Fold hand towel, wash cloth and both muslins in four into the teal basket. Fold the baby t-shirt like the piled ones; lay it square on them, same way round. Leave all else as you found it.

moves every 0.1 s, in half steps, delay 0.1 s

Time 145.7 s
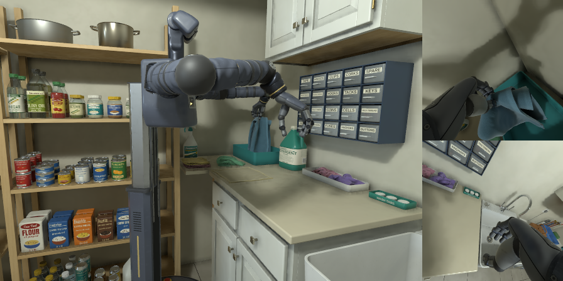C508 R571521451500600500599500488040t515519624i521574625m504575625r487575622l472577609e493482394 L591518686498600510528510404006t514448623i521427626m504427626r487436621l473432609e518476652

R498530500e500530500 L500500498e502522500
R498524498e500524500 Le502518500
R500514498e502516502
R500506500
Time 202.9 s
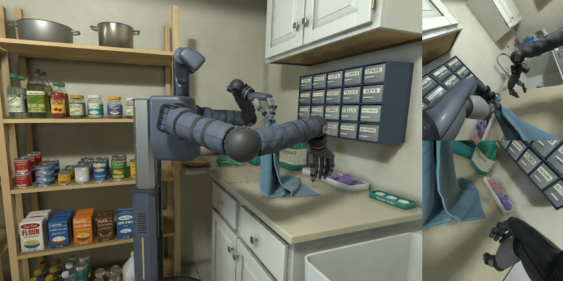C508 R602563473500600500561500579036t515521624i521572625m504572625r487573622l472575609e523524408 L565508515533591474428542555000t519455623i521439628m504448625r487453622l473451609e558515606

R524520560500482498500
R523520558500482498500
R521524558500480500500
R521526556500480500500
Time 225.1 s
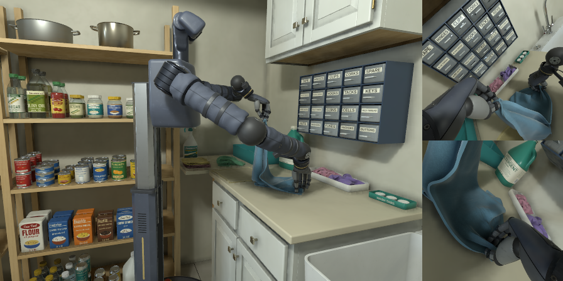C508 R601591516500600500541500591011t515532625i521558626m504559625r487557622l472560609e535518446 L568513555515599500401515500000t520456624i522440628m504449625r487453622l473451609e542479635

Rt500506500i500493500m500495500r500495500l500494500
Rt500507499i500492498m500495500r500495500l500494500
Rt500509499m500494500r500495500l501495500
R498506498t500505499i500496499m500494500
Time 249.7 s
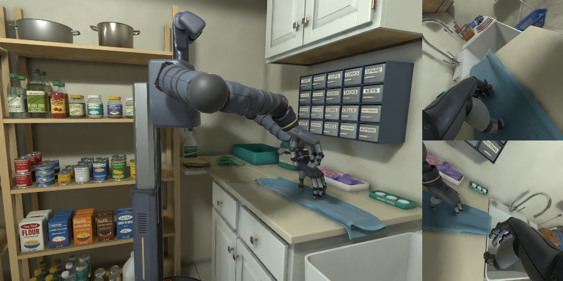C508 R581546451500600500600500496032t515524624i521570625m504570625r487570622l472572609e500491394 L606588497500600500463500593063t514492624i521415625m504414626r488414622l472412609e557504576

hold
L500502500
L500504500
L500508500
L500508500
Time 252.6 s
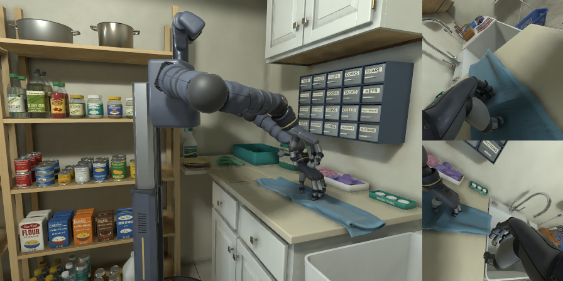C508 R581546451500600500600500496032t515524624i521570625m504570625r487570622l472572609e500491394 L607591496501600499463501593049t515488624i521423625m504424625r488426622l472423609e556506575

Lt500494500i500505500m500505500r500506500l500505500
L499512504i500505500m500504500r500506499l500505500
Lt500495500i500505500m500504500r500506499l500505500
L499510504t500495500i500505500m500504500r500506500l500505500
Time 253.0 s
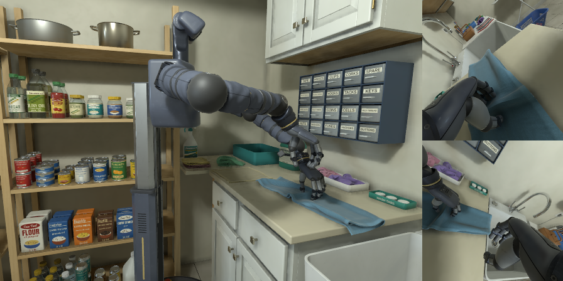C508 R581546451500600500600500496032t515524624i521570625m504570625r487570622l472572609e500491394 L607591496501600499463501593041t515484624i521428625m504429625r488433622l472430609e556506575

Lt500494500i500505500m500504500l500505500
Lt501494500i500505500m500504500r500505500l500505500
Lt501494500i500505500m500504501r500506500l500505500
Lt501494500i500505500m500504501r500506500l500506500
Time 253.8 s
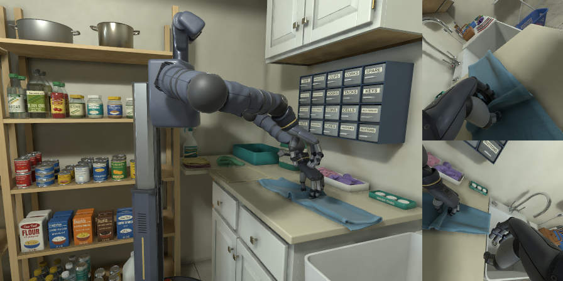C508 R581546451500600500600500496032t515524624i521570625m504570625r487570622l472572609e500491394 L607590496501600499463501593022t515476625i521439626m504439625r487446622l472443609e556506575

Lt500492499i500506499m500505500r500506500l500506500
Lt500492499i500507499m500504500r500505500l500505500
Lt500491499m500504500
L498510502t501497499i500505500m500505500
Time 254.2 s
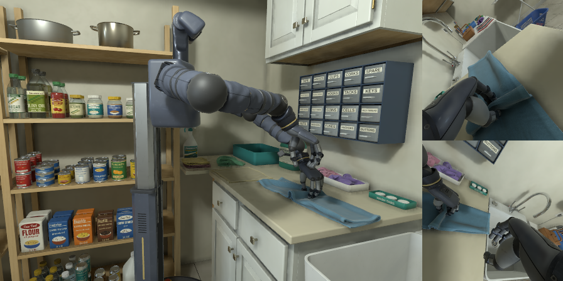C508 R581546451500600500600500496032t515524624i521570625m504570625r487570622l472572609e500491394 L607590496501600499463501593012t514472625i521445626m504444625r487452622l472450610e556506575

Li500506499
Li500501499m500505500
Lm500505500
Lm500505500
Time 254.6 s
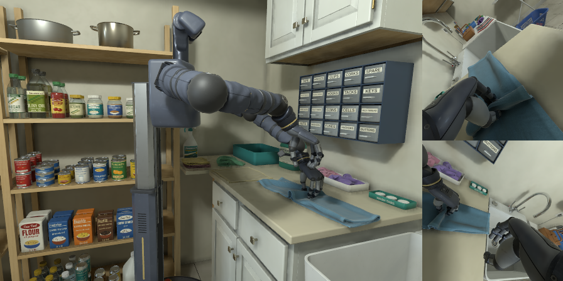C508 R581546451500600500600500496032t515524624i521570625m504570625r487570622l472572609e500491394 L607590496501600499463501593011t515473625i521447625m504448626r487453622l472451610e556506575

Lt501489498i500504499m500502499
Lt502477494i499511497m500504497
Lt504466487i499517493m501507495
L499512504t504464485i499518492m501509495
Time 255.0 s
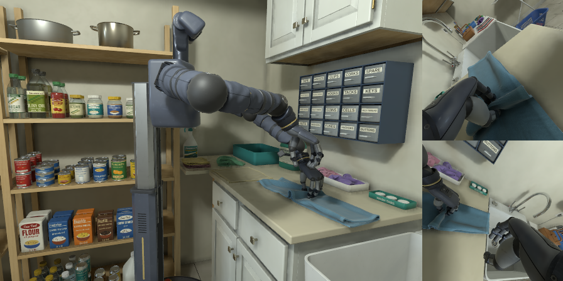C508 R581546451500600500600500496032t515524624i521570625m504570625r487570622l472572609e500491394 L607590496501600499463501593007t515470624i521448625m504449625r487453622l472451610e556506575

Lm501510495
L499510504i499518492
Li501519492
Lt505466485m500511495
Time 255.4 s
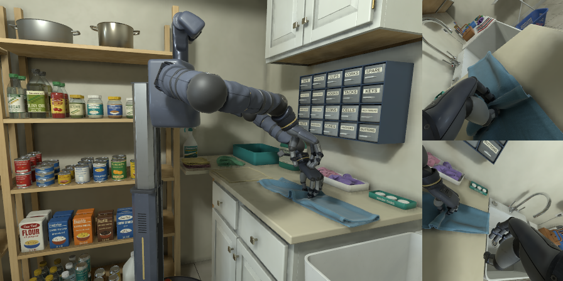C508 R581546451500600500600500496032t515524624i521570625m504570625r487570622l472572609e500491394 L607590496501600499463501593005t514468624i519448625m505449625r487453622l472451610e556506575

Lt505465485i500520491
hold
Lt505464485m501511495
Li499520491
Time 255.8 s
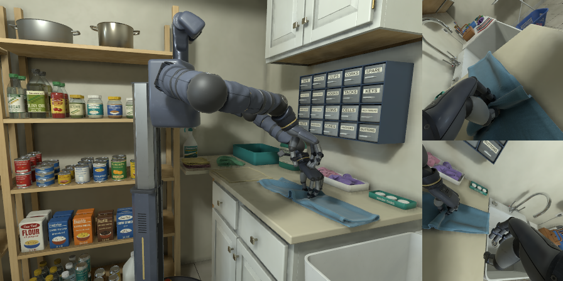C508 R581546451500600500600500496032t515524624i521570625m504570625r487570622l472572609e500491394 L607590496501600499463501593004t514469624i520449626m503449625r487453622l472451610e556506575

Lm502511495
Lt505463484i499521490m503511495
L499512504i498521490
hold
L499506504m503511495
L499492504
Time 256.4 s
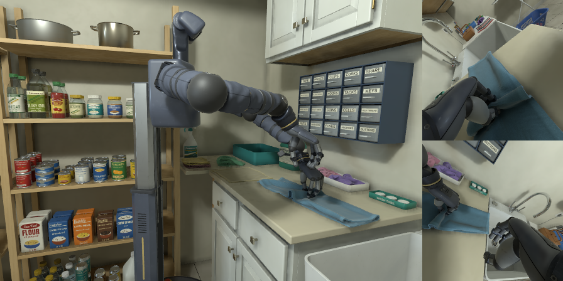C508 R581546451500600500600500496032t515524624i521570625m504570625r487570622l472572609e500491394 L607590496501600499463501593004t515469625i521449626m502451626r487453622l472451610e556506575

L499478504
L499468504
L498460502
L498458500
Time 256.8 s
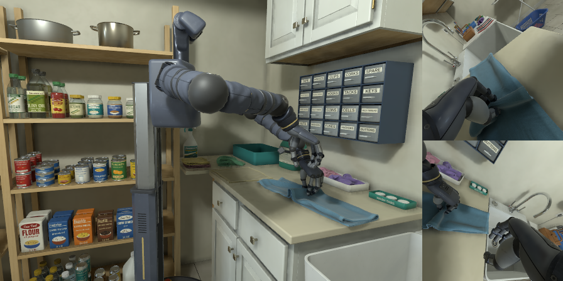C508 R581546451500600500600500496032t515524624i521570625m504570625r487570622l472572609e500491394 L607586497500600500463500593003t515469625i522449626m502451626r487453622l472451610e558502577

L500456500m503511494
L500456500e508462513
L500452502e508460515
L498452502e508462513
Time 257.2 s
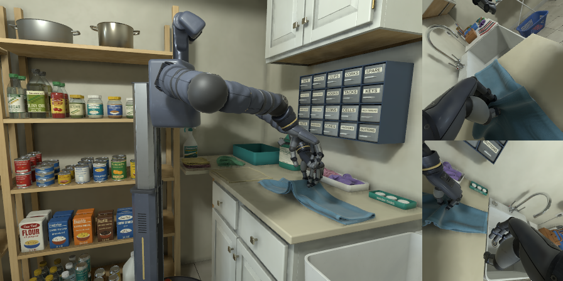C508 R581546451500600500600500496032t515524624i521570625m504570625r487570622l472572609e500491394 L606577497501600500463501593003t516469625i522449626m503451626r487453622l472451610e560495580

L498450502e506464513
L498450502e505466511
L498450502e504464514
L498448502e505464509
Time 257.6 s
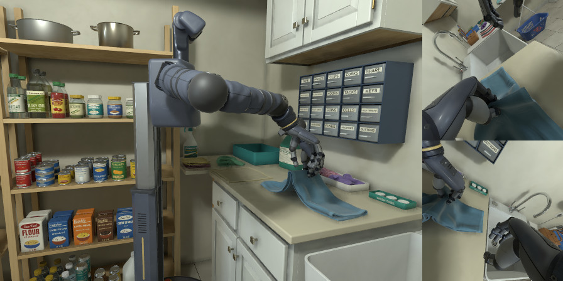C508 R581546451500600500600500496032t515524624i521570625m504570625r487570622l472572609e500491394 L606566497501600500463501593003t516468625i522449626m503451626r487453622l472451610e561487583

L500448504500498502500
L500448504500496502500
L497448506500496500500
L497446506500496500500
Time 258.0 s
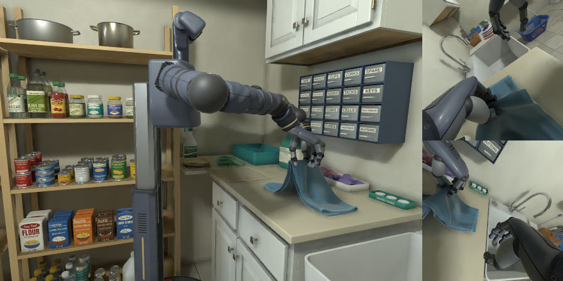C508 R581546451500600500600500496032t515524624i521570625m504570625r487570622l472572609e500491394 L606555498500600500462500593003t516468625i522449626m503451626r487453622l472451610e562480586

L499448506500496500500
L499448506500496500500e498462512
L497450506e497462510
L497450508502496502500e495462511
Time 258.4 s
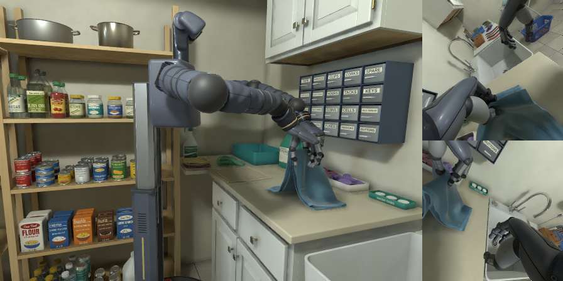C508 R581546451500600500600500496032t515524624i521570625m504570625r487570622l472572609e500491394 L606544499500600499459501591003t515468625i522449626m503451626r487453622l472451610e562472589

L497454510502496502500e495468511
L499454510500496500500
L497456508
L497454508500496500500
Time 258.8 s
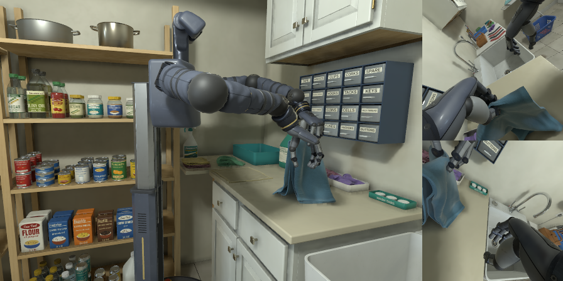C508 R581546451500600500600500496032t515524624i521570625m504570625r487570622l472572609e500491394 L605534501500600500457500590003t515468625i522449626m503451626r487453622l472451610e561465592

L497458508
L497460508500498500500
L497464508500498502500
L499466508500496502500e493474507
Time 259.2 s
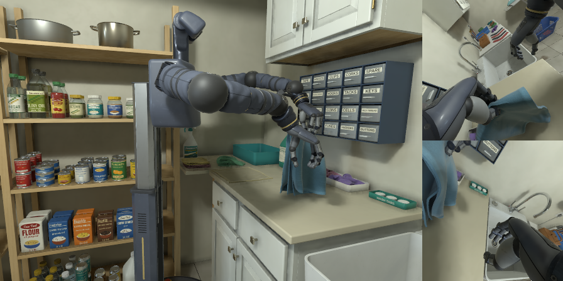C508 R581546451500600500600500496032t515524624i521570625m504570625r487570622l472572609e500491394 L605525503500600500455501589003t515468625i522449626m503451626r487453622l472451610e560460595

L499476506e495480505
L498488502
hold
L500500500
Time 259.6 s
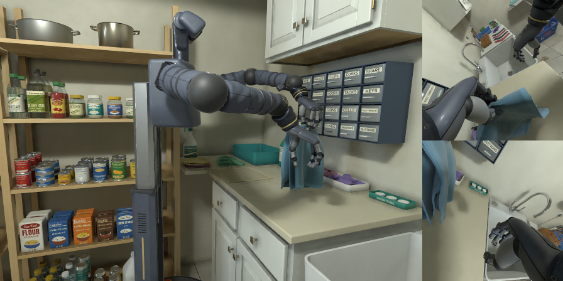C508 R581546451500600500600500496032t515524624i521570625m504570625r487570622l472572609e500491394 L605520504500600500453500589003t515468625i522449626m503451626r487453622l472451610e559457596

hold
hold
hold
hold
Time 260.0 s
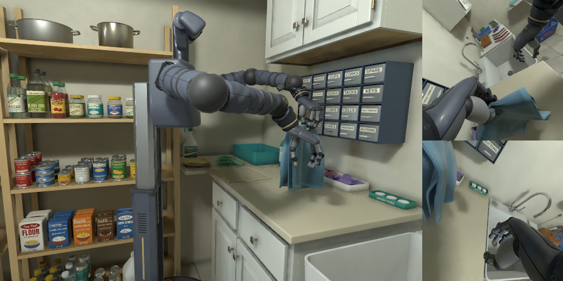C508 R581546451500600500600500496032t515524624i521570625m504570625r487570622l472572609e500491394 L605520504500600500453500589003t515468625i522449626m503451626r487453622l472451610e559457596

hold
hold
hold
hold
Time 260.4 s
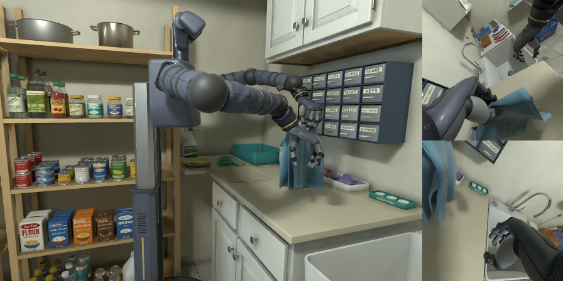C508 R581546451500600500600500496032t515524624i521570625m504570625r487570622l472572609e500491394 L605520504500600500453500589003t515468625i522449626m503451626r487453622l472451610e559457596

hold
hold
hold
hold
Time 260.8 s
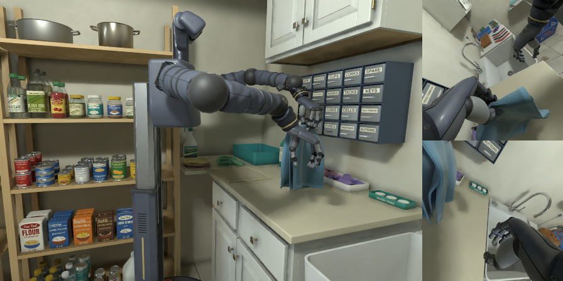C508 R581546451500600500600500496032t515524624i521570625m504570625r487570622l472572609e500491394 L605520504500600500453500589003t515468625i522449626m503451626r487453622l472451610e559457596

hold
hold
hold
hold
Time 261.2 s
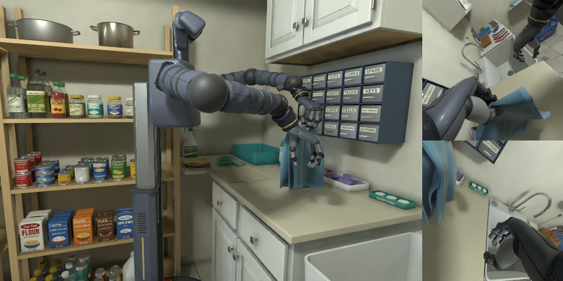C508 R581546451500600500600500496032t515524624i521570625m504570625r487570622l472572609e500491394 L605520504500600500453500589003t515468625i522449626m503451626r487453622l472451610e559457596

hold
hold
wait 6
R500504500 L500498500
R500512500e500510500 L500496500e498504500
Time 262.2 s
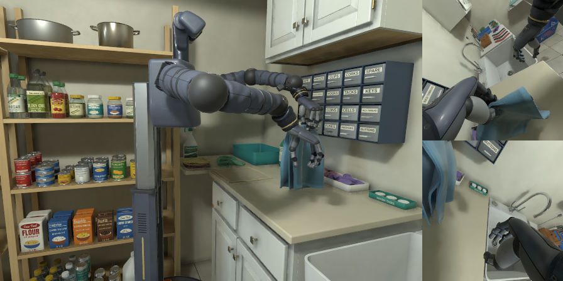C508 R581546451500600500600500496032t515524624i521570625m504570625r487570622l472572609e500491394 L605520504500600500453500589003t515468625i522449626m503451626r487453622l472451610e559457596

R498522502e500520500 Le496510502
R498528502e500528498 Le494516503
R500530500e500532498 Le494518503
R500530500e498532498 Le496518502
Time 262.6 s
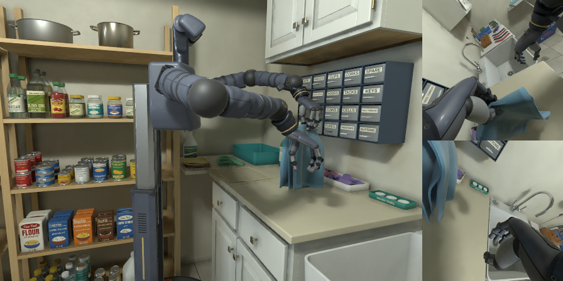C508 R581550451500600500600500496032t515524624i521570625m504570625r487570622l472572609e500495394 L605520504500600499453500588003t515468625i522449626m503451626r487453622l472451610e558459596

R500524500e498526500 L500500500e496514500
R500516500e500518500 Le496510500
L498500500
hold
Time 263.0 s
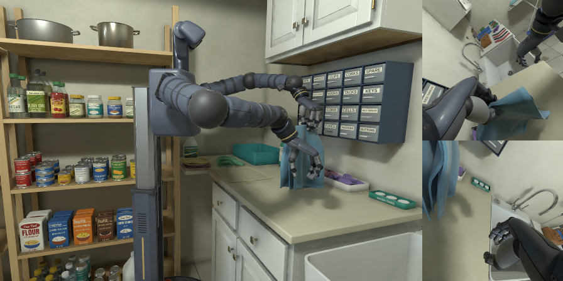C508 R581556451500600500600500496032t515524624i521570625m504570625r487570622l472572609e500501394 L605520504500600500453500589003t515468625i522449626m503451626r487453622l472451610e557462596

R498500500
hold
hold
hold
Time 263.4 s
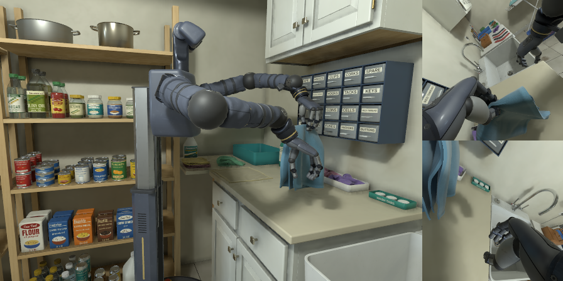C508 R581556451500600500600500496032t515524624i521570625m504570625r487570622l472572609e500501394 L605520504500600500453500589003t515468625i522449626m503451626r487453622l472451610e557462596

L498496518500492498500
L497492537500484498500
L496488549498480498500
L496488549498480498500
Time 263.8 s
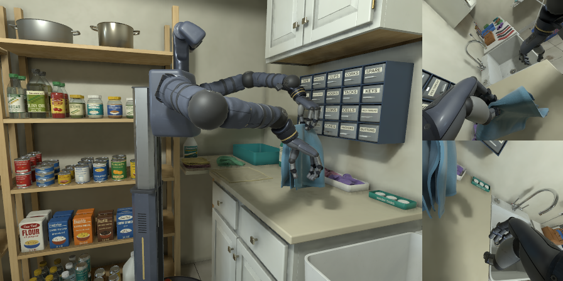C508 R581556451500600500600500496032t515524624i521570625m504570625r487570622l472572609e500501394 L604519509501600499447501585003t515468625i522449626m503451626r487453622l472451610e556460599

L496490549500478498500
L496490549500478498500e474468535
L496490551500476498500
R500500500 L494490551498476498500
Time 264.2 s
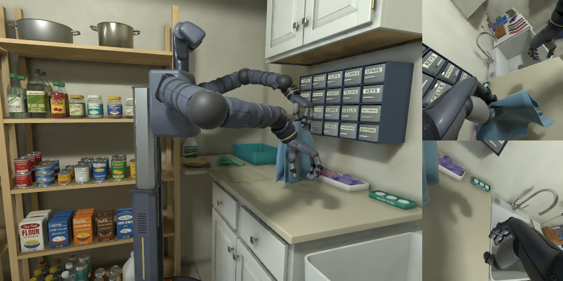C508 R581556451500600500600500496032t515524624i521570625m504570625r487570622l472572609e500501394 L604517520503600498434503575003t514468625i522449626m503450627r487453622l472451610e551455608

L495490553498476498500
L497490555500474498500t505463484
L495490557500474498500
L495492555498474498500m502513493
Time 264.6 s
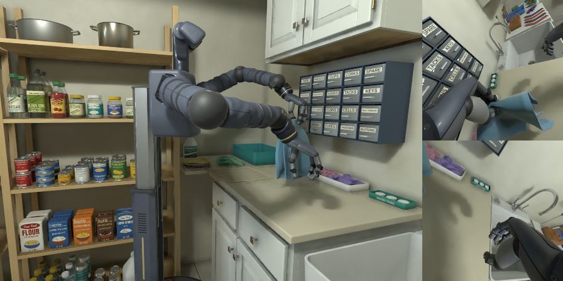C508 R581556451500600500600500496032t515524624i521570625m504570625r487570622l472572609e500501394 L603515531505600497421505561003t513468625i522449626m503450627r487453622l472451610e545451616

L495492555498472498500e472486532
L493492555500472498500e471484530
L493492555500472496500e471490530
L493494555500472496500
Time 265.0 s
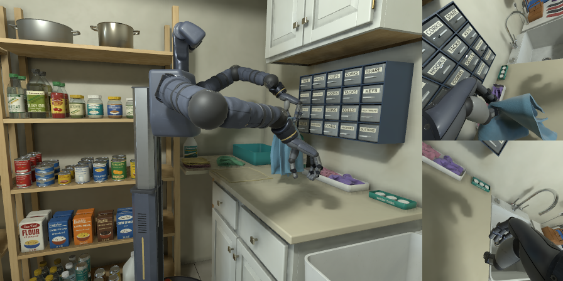C508 R581556451500600500600500496032t515524624i521570625m504570625r487570622l472572609e500501394 L602513543507600497410508544003t513467625i522449626m506449627r487453622l472451610e539448624

L493494555500470496500e478508533
L493494555501470496500e482518536
L493494557501470496500
L493496557500470496500
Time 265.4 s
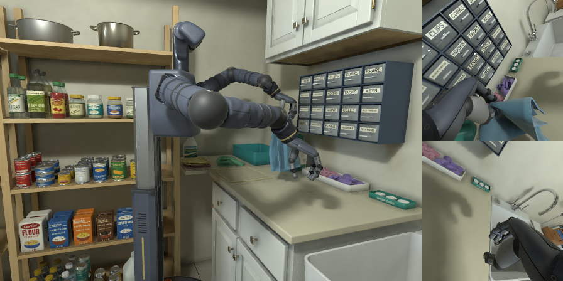C508 R581556451500600500600500496032t515524624i521570625m504570625r487570622l472572609e500501394 L600512555511599499403511523003t512467625i522450626m506448628r487453622l472451610e534450631

L493496555500470496500
L493496555500468496500
L491496556501468496500e485520526
L491496556501468496500
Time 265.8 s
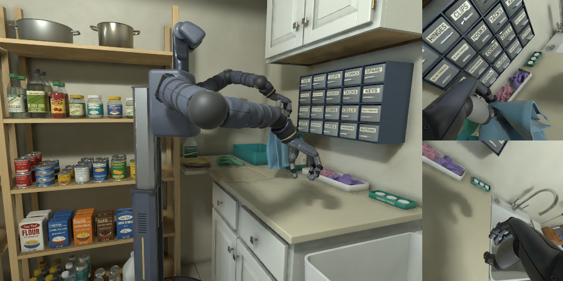C508 R581556451500600500600500496032t515524624i521570625m504570625r487570622l472572609e500501394 L599511568515599501401515500003t511467625i522450626m506448628r487453622l472451610e530452637

L493496557500468496500
L493496557500468496500
L493496555500468496500
L493496555501468496500
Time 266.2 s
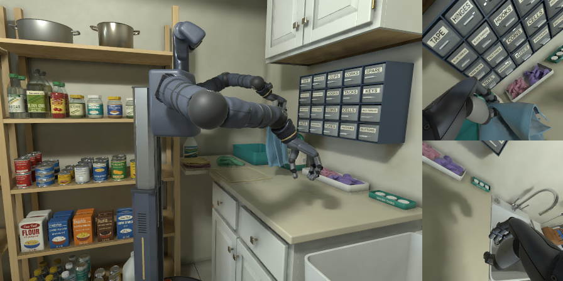C508 R581556451500600500600500496032t515524624i521570625m504570625r487570622l472572609e500501394 L597510580518598504405518476003t510467624i522450625m506448628r487452622l472451610e526456642

L493496555501468496500
L493496555500468496500e488518516
L495494557498468496500e488520516
L495496557496466499500
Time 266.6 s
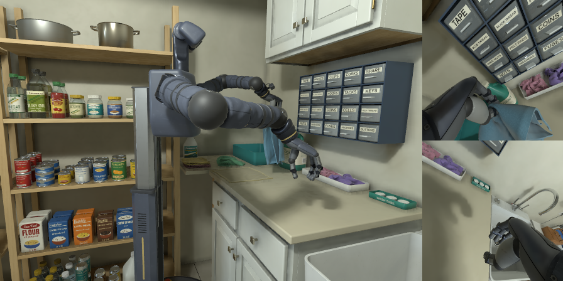C508 R581556451500600500600500496032t515524624i521570625m504570625r487570622l472572609e500501394 L596510593519598508414521454002t509467624i522451625m506447628r487452622l472451610e523458646

L493496557496466499500
L493496555496468499500
L493494553496468499500
L495494553496468499500
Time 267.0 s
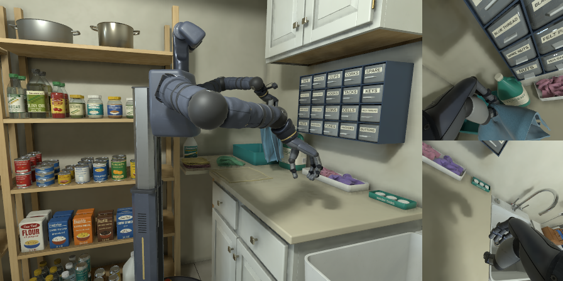C508 R581556451500600500600500496032t515524624i521570625m504570625r487570622l472572609e500501394 L594509605518598509428520434002t508467624i522451625m507447628r487452622l472451610e520462649

L495494553496468499500
L495496553496468499500e491502505
L495496553496468499500e491500505
L495496553496468499500e491502505
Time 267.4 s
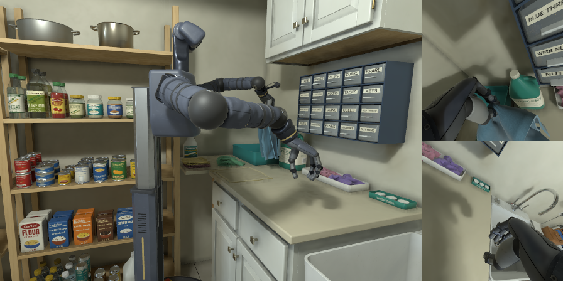C508 R581556451500600500600500496032t515524624i521570625m504570625r487570622l472572609e500501394 L593508617517598510446518418002t508467624i522452625m507447628r487451623l472451610e517463651

L497496553496468499500
L499496555498470498500
L499498555496470499500
L499498555496470499500
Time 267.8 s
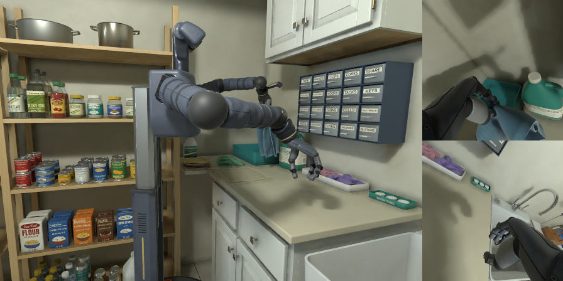C508 R581556451500600500600500496032t515524624i521570625m504570625r487570622l472572609e500501394 L593507628516598511466516407001t507467624i522453625m507447628r487451623l472451610e515464652

L499498559496470500500
L504498562496472500500
L506500568496474500500e496502502
L509502573496474500500e496500502
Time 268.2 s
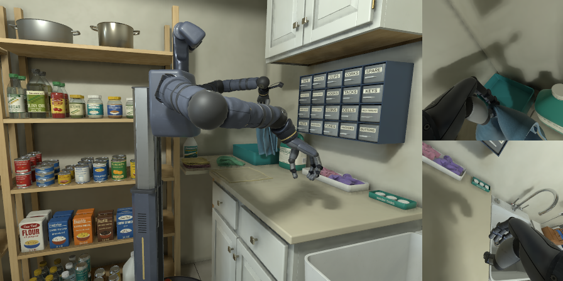C508 R581556451500600500600500496032t515524624i521570625m504570625r487570622l472572609e500501394 L593507641514598511487513402001t506466624i522453624m507447628r487451623l472451610e514466653

L512502577496474500500e502502500
L513504575496474500500e506502497
L514504567496476500500t513464485r502507497e513496492
L515504557496476500500
